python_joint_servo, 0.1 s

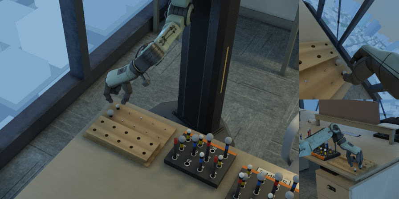R joints -29 -11 112 -39 -87 71, 454 63 57, 5 -5 -100, 71 -70 7, 17, tips 19 31 148, 20 81 150, 8 53 89, -13 49 79. Torso joints 696. Camera 1146 1079 1204, -47 -56 -68, -76 64 0
arm.servo_j([-0.511, -0.198, 1.947, -0.684, -1.525, 1.244])
arm.gripper.move(0.017)
arm.move_thumb(0.019, 0.031, 0.148)
arm.move_index(0.020, 0.081, 0.150)
arm.move_middle(0.008, 0.053, 0.089)
arm.move_ring(-0.013, 0.049, 0.079)
torso.move(0.696)

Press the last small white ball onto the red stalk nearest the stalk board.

arm.servo_j([-0.511, -0.200, 1.903, -0.686, -1.490, 1.273])
arm.gripper.move(0.009)
arm.move_thumb(0.019, 0.036, 0.148)
arm.move_index(0.021, 0.076, 0.150)
